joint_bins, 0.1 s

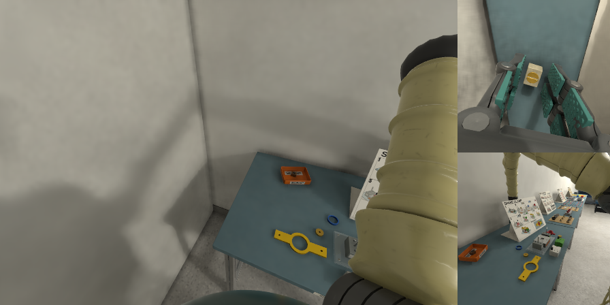R joints 130 45 -64 84 46 -42 51, 300 -1005 30, 2 -5 -100, -42 91 -5, 34. Torso joints 689. Base. Camera 129 -64 700, 72 -29 -64, -39 -92 -2

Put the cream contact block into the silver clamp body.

127 127 128 129 128 130 128 33 128 128 128 128
